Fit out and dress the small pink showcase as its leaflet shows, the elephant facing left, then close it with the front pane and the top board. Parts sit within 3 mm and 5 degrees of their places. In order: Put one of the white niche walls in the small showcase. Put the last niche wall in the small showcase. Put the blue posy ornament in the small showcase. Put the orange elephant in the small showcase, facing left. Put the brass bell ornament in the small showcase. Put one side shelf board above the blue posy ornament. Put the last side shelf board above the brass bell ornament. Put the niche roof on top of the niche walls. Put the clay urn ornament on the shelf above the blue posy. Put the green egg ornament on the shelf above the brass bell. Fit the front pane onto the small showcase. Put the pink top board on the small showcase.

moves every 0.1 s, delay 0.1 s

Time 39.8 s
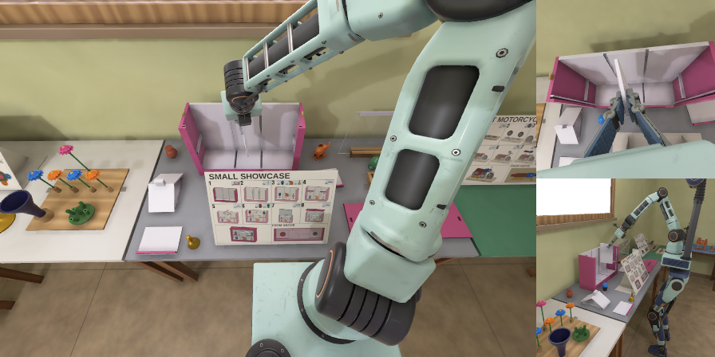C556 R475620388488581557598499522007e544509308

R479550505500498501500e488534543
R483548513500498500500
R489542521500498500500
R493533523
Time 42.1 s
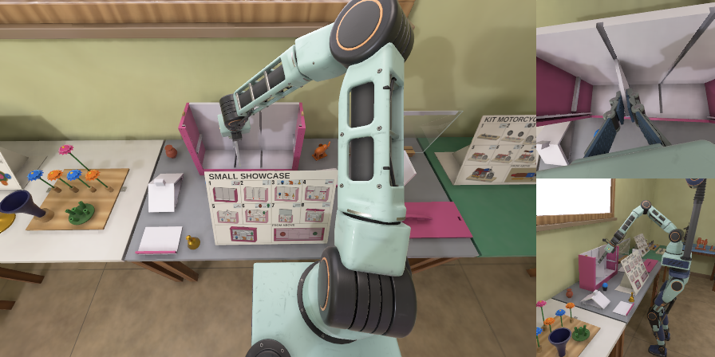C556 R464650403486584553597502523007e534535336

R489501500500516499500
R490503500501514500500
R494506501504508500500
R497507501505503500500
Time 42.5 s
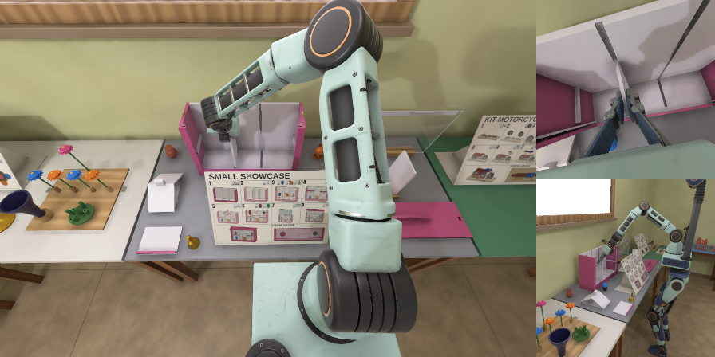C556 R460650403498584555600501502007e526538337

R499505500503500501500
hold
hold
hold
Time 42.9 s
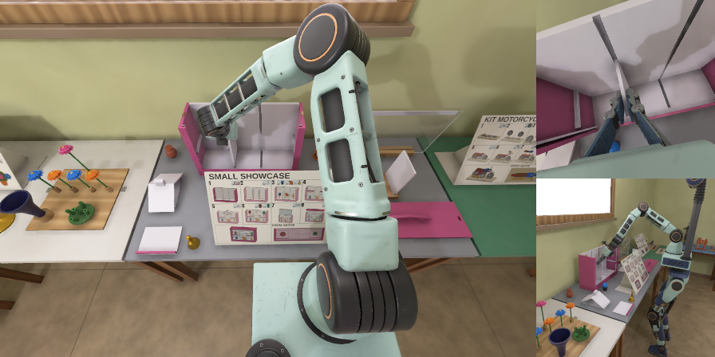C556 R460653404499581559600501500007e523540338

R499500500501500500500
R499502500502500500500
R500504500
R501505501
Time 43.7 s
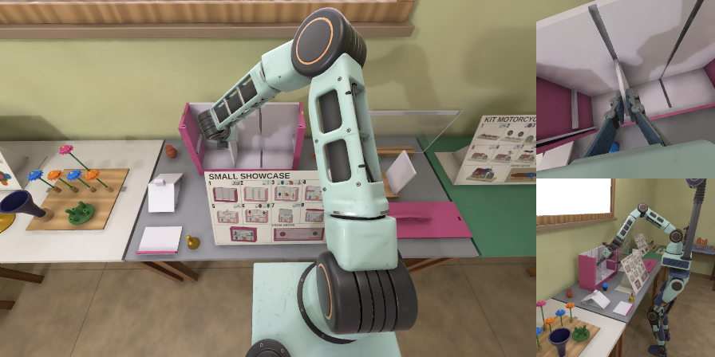C556 R460656404499580559600501500007e522541339

R500505501
R500505501
R500505500
R500504500500500500500
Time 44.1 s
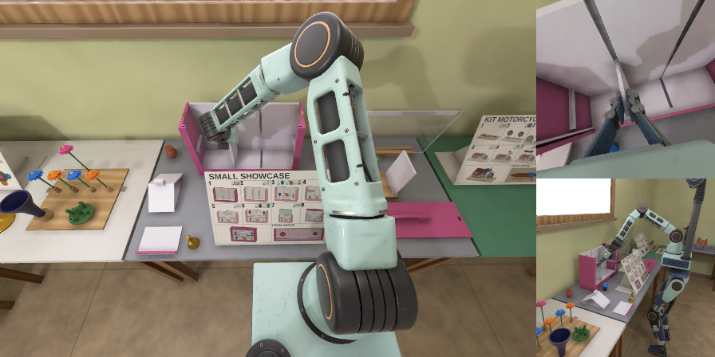C556 R459657404499581559600501500007e522543340

R500504500
hold
R500500500
hold
hold
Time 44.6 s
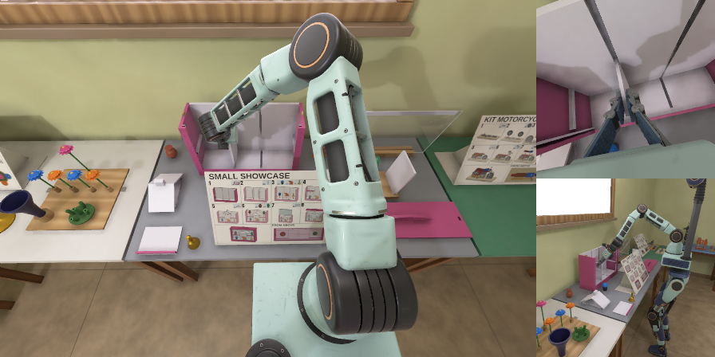C556 R459657404499581559600501500007e522543340

hold
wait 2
R500501500500500500533
hold
hold
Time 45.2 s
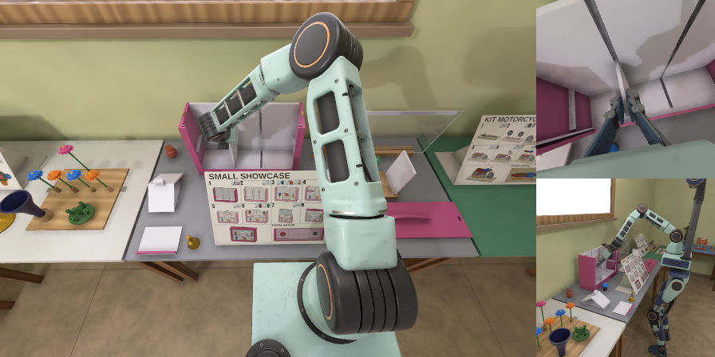C556 R459658404499581559600501500009e522543340

hold
hold
hold
R500498499
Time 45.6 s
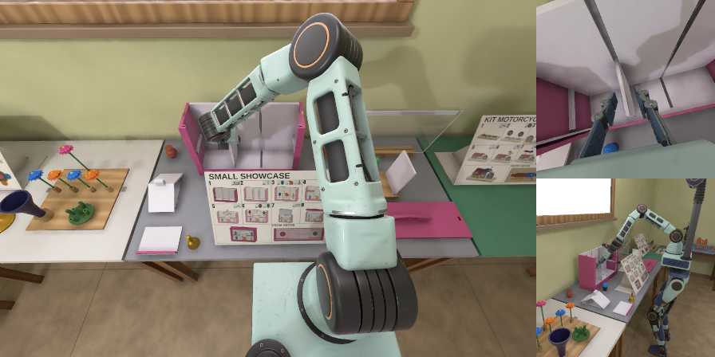C556 R459658404499581559600501500040e522543340

R500490495
R501481490
R502472485
R505466483
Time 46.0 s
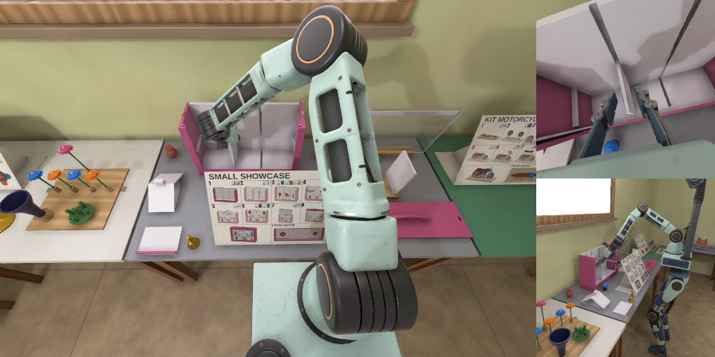C556 R460654402499581559600501500040e523539338

R514461484499500501500
R524459486499500502500
R534463489499501503500
R540468492498501502500e533469467
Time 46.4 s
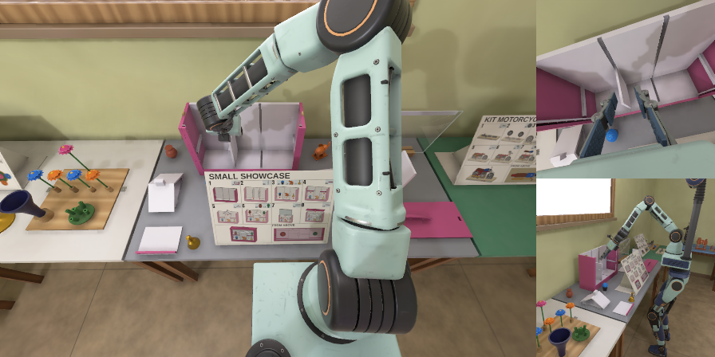C556 R466637395497581559600503501040e530524327

R544472496498500502500e533474466
R548475498498500502500e530476464
R550479499
R550482499499500501500
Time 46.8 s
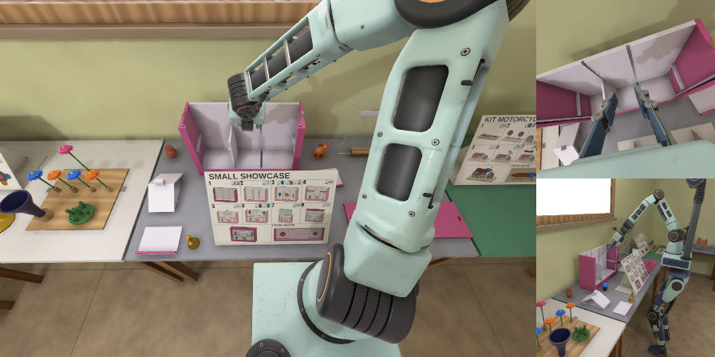C556 R485624392495582558600506500040e544512312

R551484499499501501500
R553485498499501501500
R552487498e519492470
R553490497e521496474
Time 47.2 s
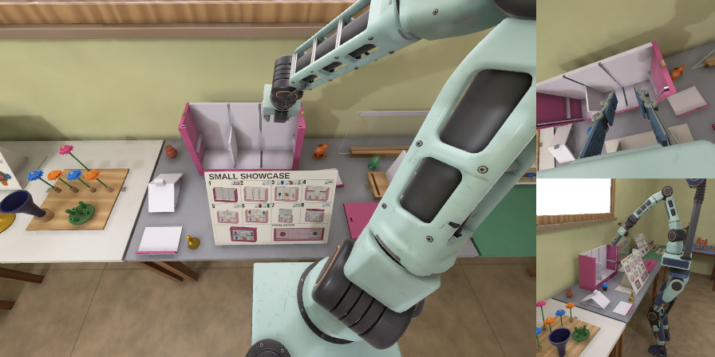C556 R510616392493582557600508499040e554504293

R553492496500501499500e523498476
R553494495
R553497494500500499500
R554499494500500498500
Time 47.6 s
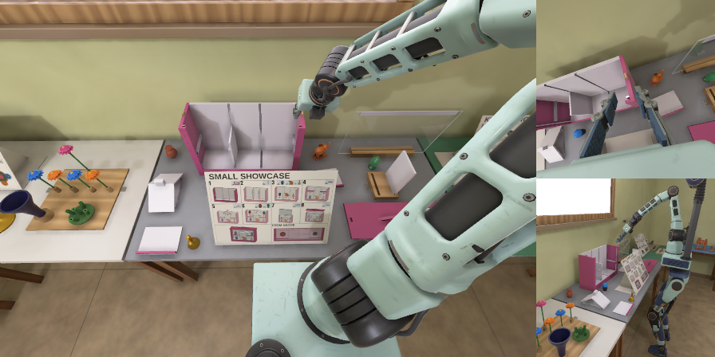C556 R533613390494582557600508499040e565504282

R553501493
R553504492
R553507490501500498500
R552510489
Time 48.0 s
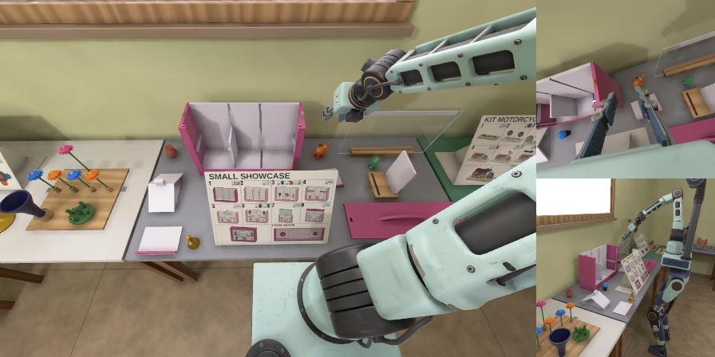C556 R554613387496582557600506499040e576508276

R550513488501501498500
R551516488
R549518487501500498500
R547519487
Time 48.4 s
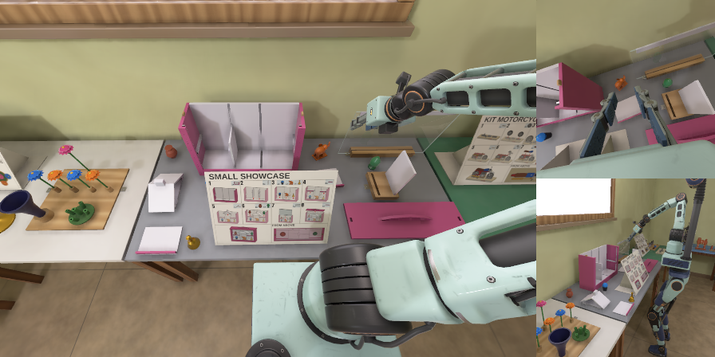C556 R577619382498581558600504499040e589515267

R548521486501500499500
R548522485501500499500
R547523485501500499500
R544524485502500499500
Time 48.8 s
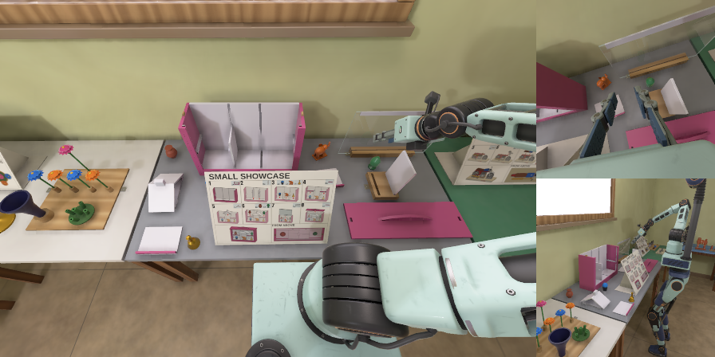C556 R597628376499580560600502499040e601527258

R544526484502500499500
R544526484502499499500
R541525486502499499500
R537523487502500499500
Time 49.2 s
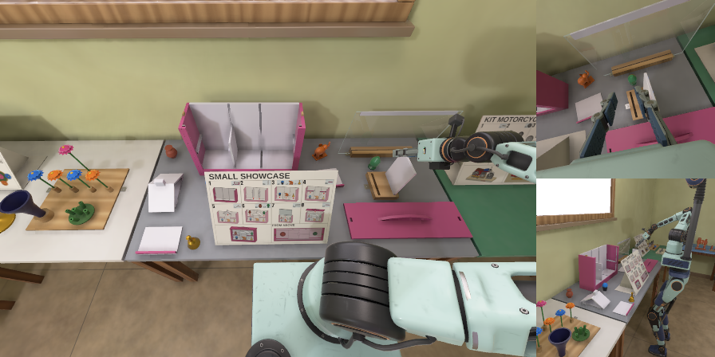C556 R619640369498578562600501501040e613549245

R527518490502500499500
R518512493
R509506497
hold
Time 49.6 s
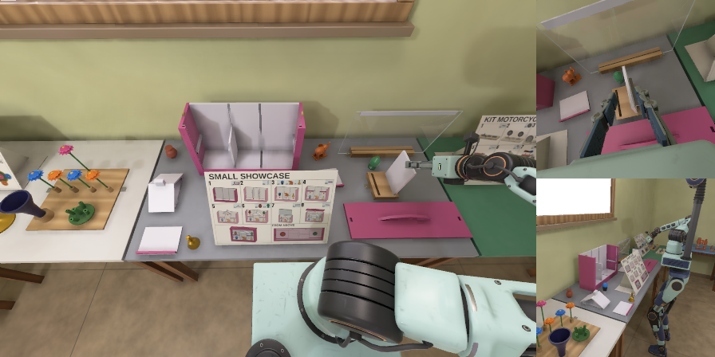C556 R630647365499577564600501501040e615558241

hold
hold
hold
R500509504
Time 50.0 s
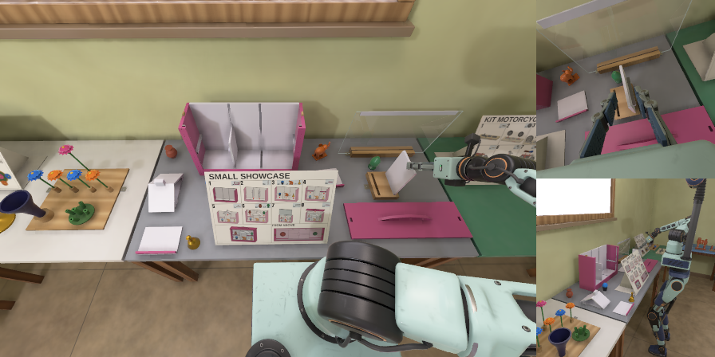C556 R630647365499577564600500501040e616558241

R501518508
R501521510501499499500
R500520509
R500518507500500500500
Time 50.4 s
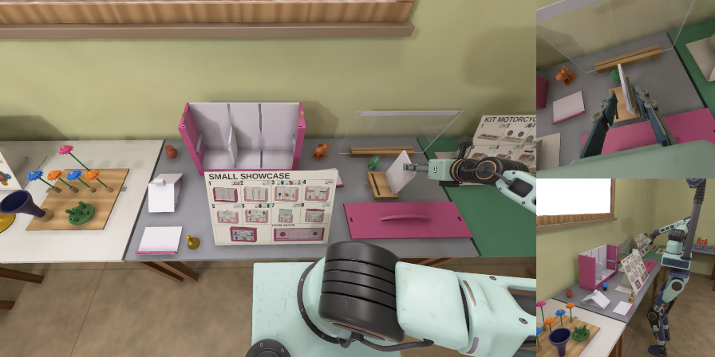C556 R630654368499576565600500502040e618562246

R501514506
R500508503
hold
hold
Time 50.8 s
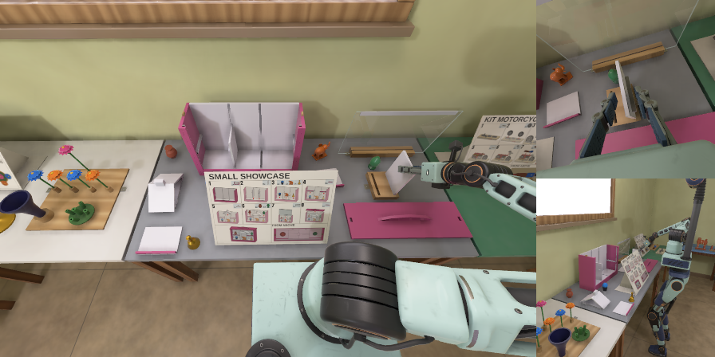C556 R630659370499576565600500502040e619565248

hold
hold
R500500500500500500460
hold
hold
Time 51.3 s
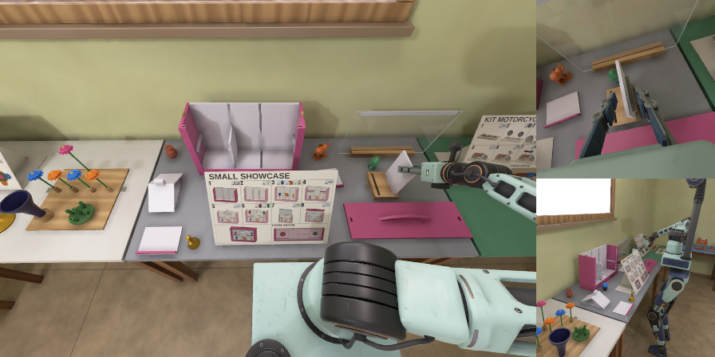C556 R630659370499576564600500502038e619564248

hold
hold
hold
hold
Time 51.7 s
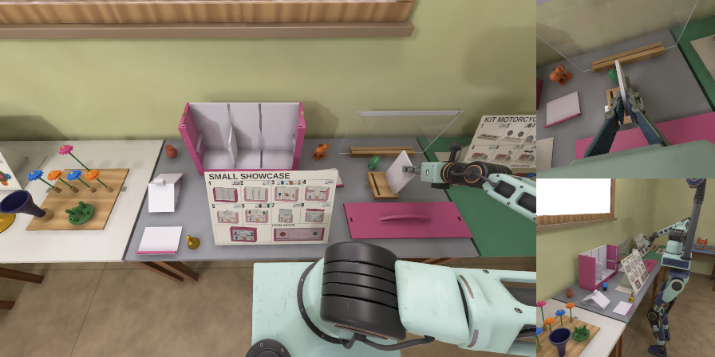C556 R630659370499576564600500502007e619564248

hold
R500497500
R500490500
R500483500
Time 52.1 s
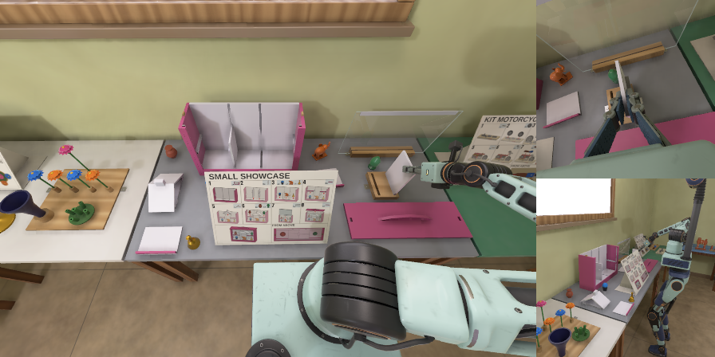C556 R630659370499576564600500502007e619564248

R500480500
R500481500
R500483500
R500488500
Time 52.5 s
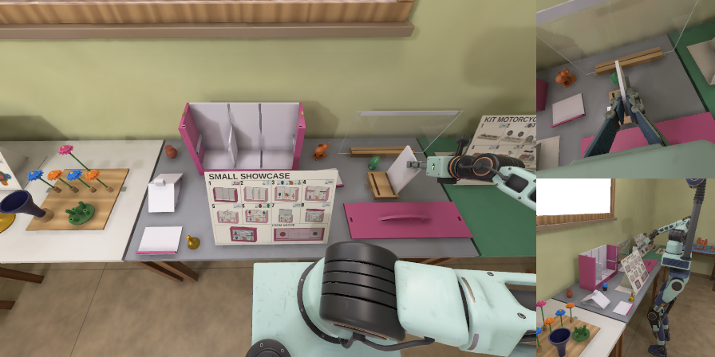C556 R630651370499577564600500502007e617560246

hold
R500499500
hold
hold
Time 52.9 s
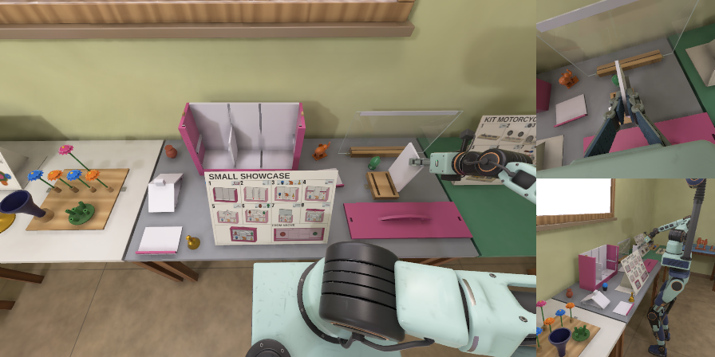C556 R630648370499577564600500502007e617559246

R500489501
R500476501
R498462503500499500500
R497454507
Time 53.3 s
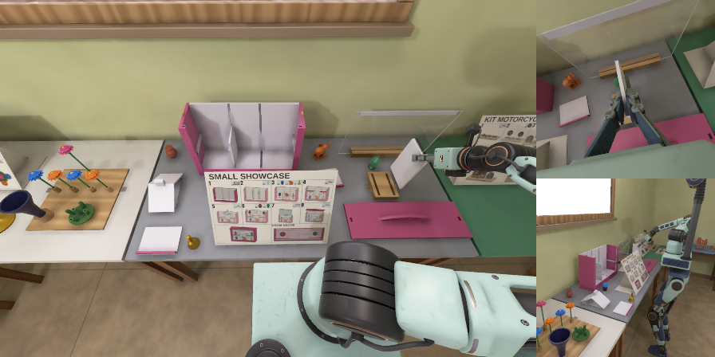C556 R630641370499577564600500502007e616557245

R494451512500500500500
R489451518500501500500
R480456524499503500500
R472464528499504500500
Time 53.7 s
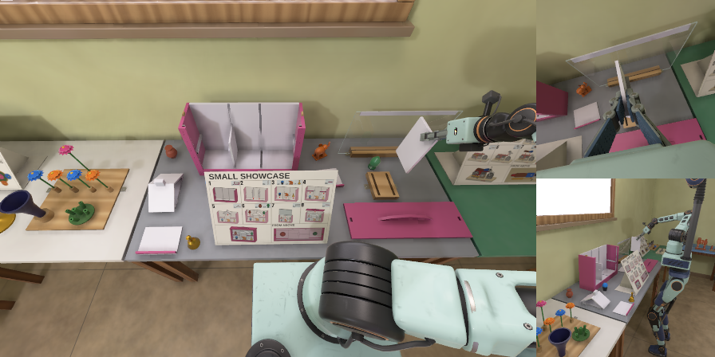C556 R626620377499577564600500501007e613548246

R465470529499503500500
R460475527500503500500
R457478523500503500500
R454479521
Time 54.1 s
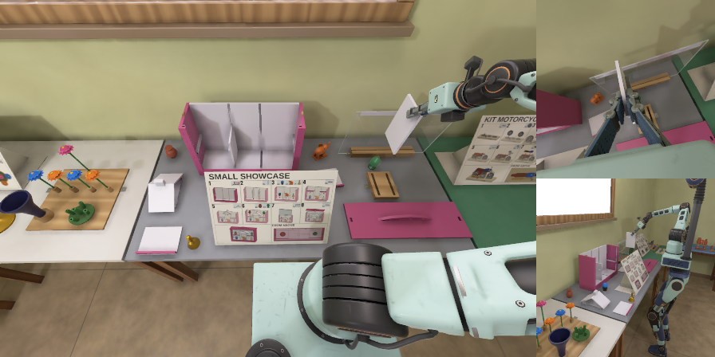C556 R610608389502578562600500496007e605533258

R453479517500501500500
R453479514
R451478512500500500500
R451479511
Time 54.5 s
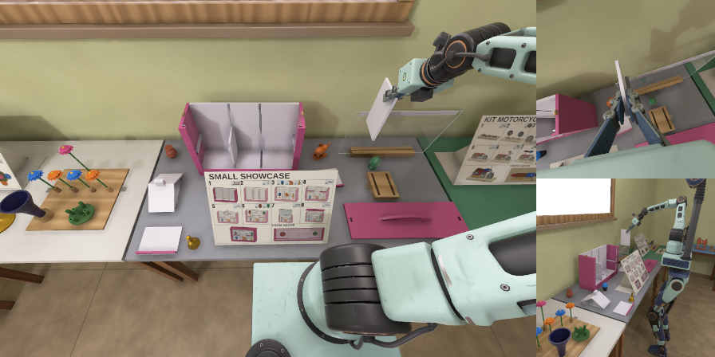C556 R589599396504578562600500494007e594520267

R450479509
R449479508
R450481506500499500500
R449482505
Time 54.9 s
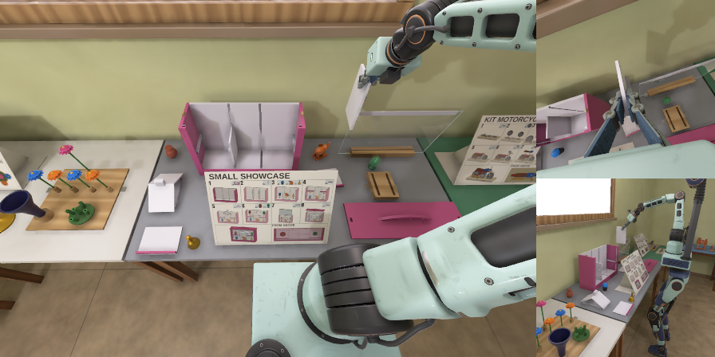C556 R567590399504579562600500494007e582511273

R448483504500498501500
R448484503
R448487502500498500500
R446490501500497500500
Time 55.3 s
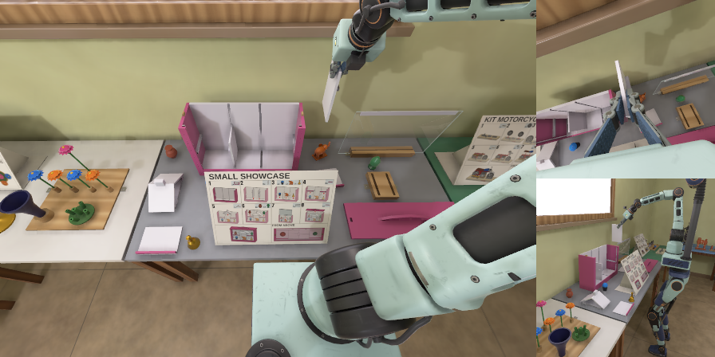C556 R544583401502579562600500496007e570505276

R445493498501497500500
R447498496501497501500
R447505493501496501500
R450514491500495500500
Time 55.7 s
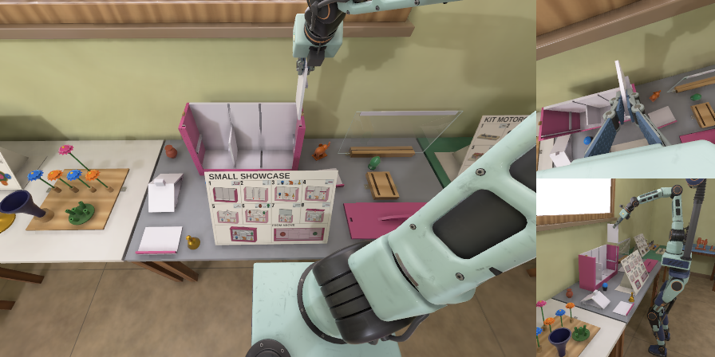C556 R520581400499578562600500501007e559501280

R455524487500495500500
R462533485501495501500
R471541485501494501500
R478546485501494500500
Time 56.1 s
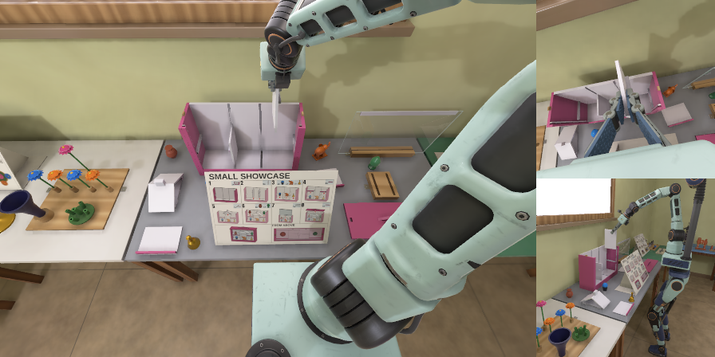C556 R502593394494578563600501508007e549499283

R484550487500494500500
R489552489500495500500e499510530
R493555493500495500500e510518542
R495555497500495501500e521527550
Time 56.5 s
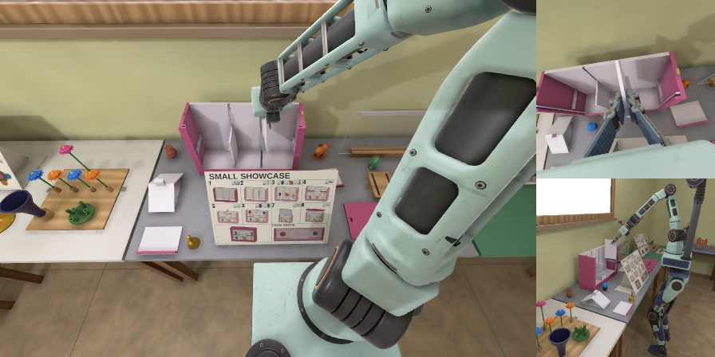C556 R495615389489577563599500516007e544501292

R497555504500495501500e528537555
R500552511500496501500e527544554
R501547519500496500500e522545548
R502539524500497500500e515541537
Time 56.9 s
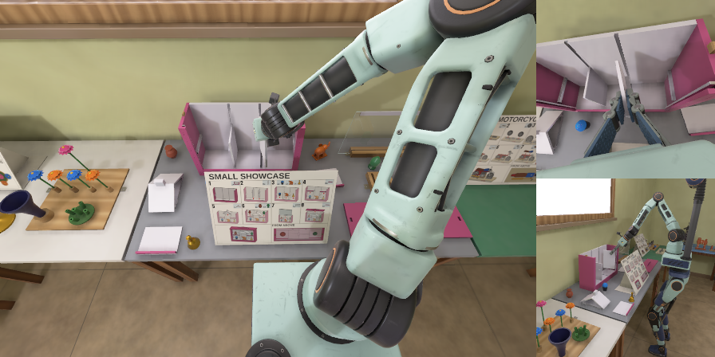C556 R494639391484577562597501523007e554517315

R502527522
R502515518501499500500
R502506510
hold
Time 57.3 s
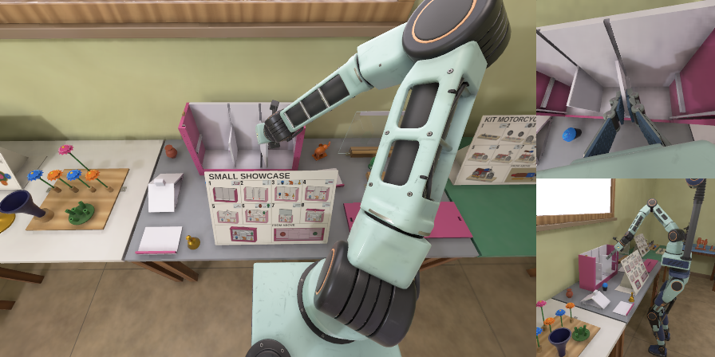C556 R494649400482577562596501526007e558531328

hold
hold
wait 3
R500499503498500500500
R499499505497500500500
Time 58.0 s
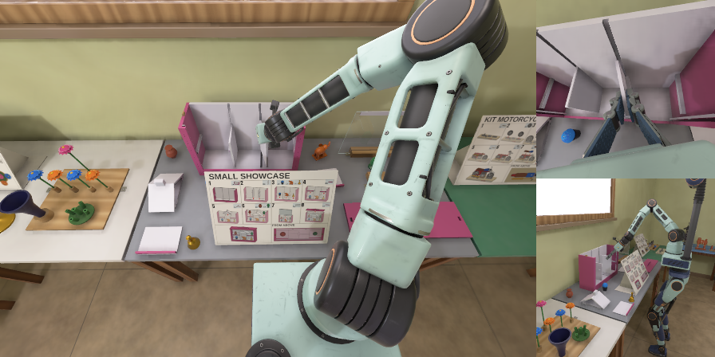C556 R494649400483577561596501526007e558530327

R499499506497500500500
R500499505
R500499504499500500500
R501500503
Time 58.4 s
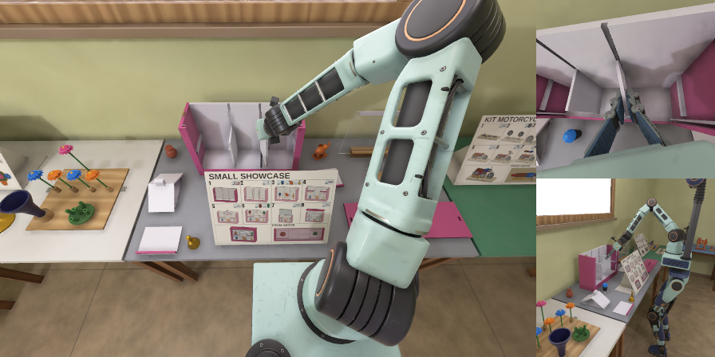C556 R494649403482579558596502526007e555529327

R501501502499501500500
R501501501500503500500
R496501500500508499500
R491501500500514499500
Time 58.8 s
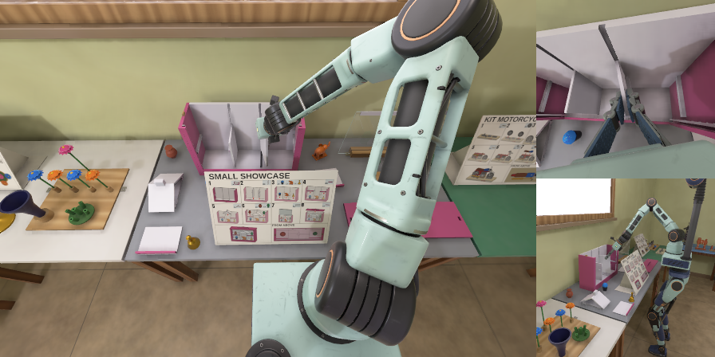C556 R494649403484580558597502525007e554529328

R489502500501516499500
R490503500501514500500
R494505501503509500500
R497507501505503500500
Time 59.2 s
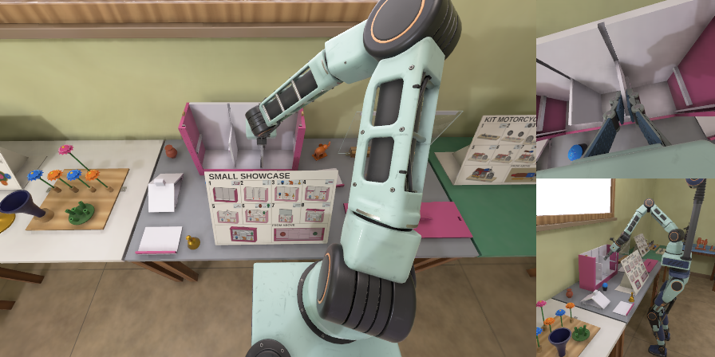C556 R490650403498579561600501503007e545531332

hold
hold
hold
R500500500
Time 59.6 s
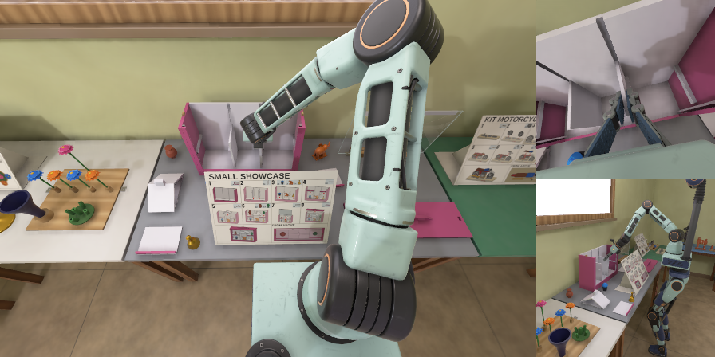C556 R489652404499577564600501500007e544534334

hold
R500502500502500500500
R500504500503500500500
R500505500
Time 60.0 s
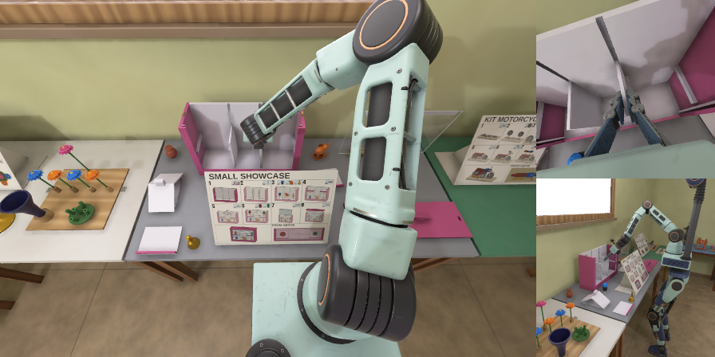C556 R489653404499576565600501500007e544534334

R500504501
R500504501500500500500
R500504501
R500504501499500500500
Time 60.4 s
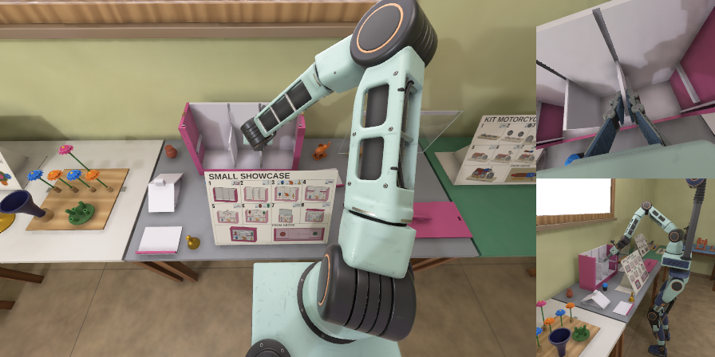C556 R489655404499576565600501500007e544536336

R500504501
R500505500
R500505500
R500504500
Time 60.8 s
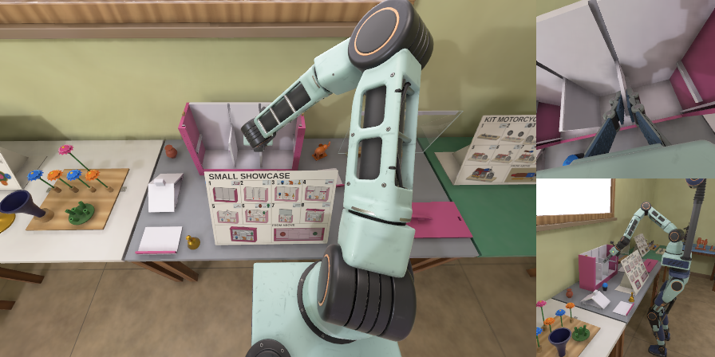C556 R489657404499576565600501500007e544538337

R500504500
hold
R500500500
hold
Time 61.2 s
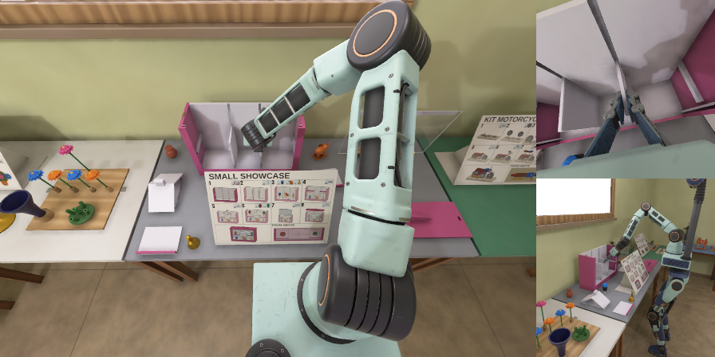C556 R489657404499576565600501500007e544539337

hold
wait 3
R500500500500500500540
R500500499500500500540
R500500499500500500540
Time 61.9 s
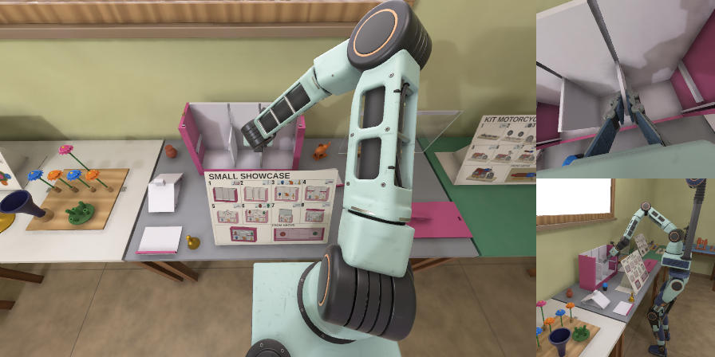C556 R489657404499576565600501500007e544538337

R500500500500500500540
R500500501500500500540
R500500500500500500534
hold
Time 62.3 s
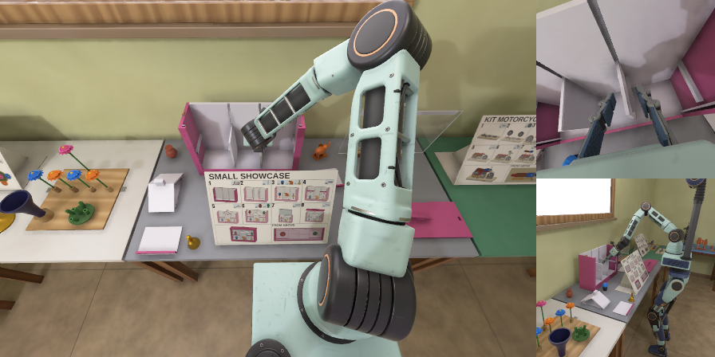C556 R489657404499576565600501500054e544538337

R500500500
R500498499
R500491494
R499481488
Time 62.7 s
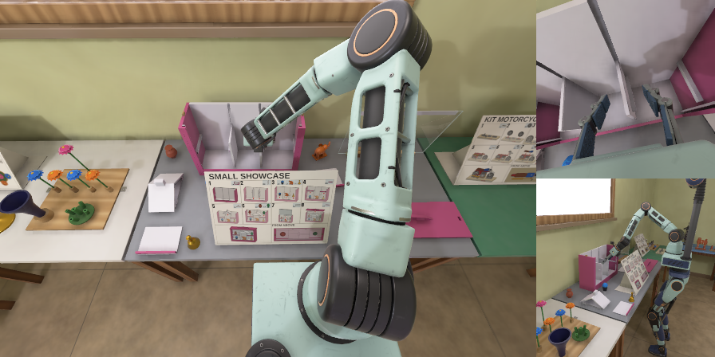C556 R489657404499576565600501500073e544538337

R496472480499502499500
R490469475499505498500
R479474471499510495500
R468482468497515493500
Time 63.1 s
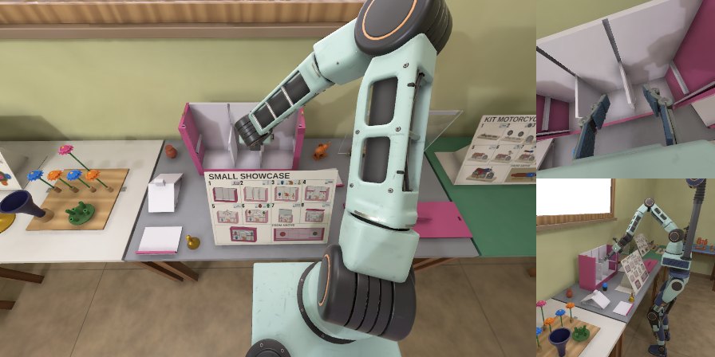C556 R486645394504576564600499495073e537526329

R461491470496517493500
R458498473496516494500e450518511
R455503476496515495500e450526512
R452506479497514496500e449529509
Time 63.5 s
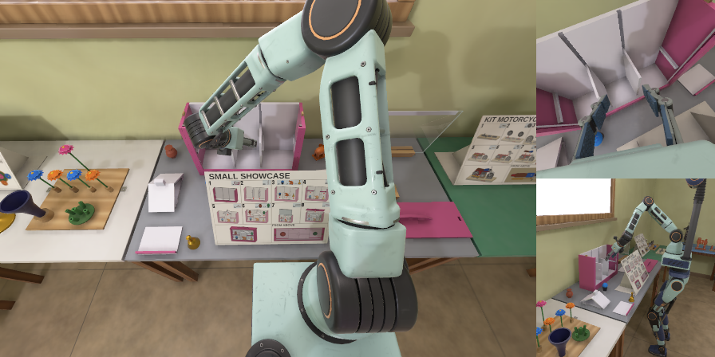C556 R472641383524578558596490475073e521529331

R452509483497512498500e451531506
R453513487498509499500e455532503
R454519491499505501500
R456526492501503503500
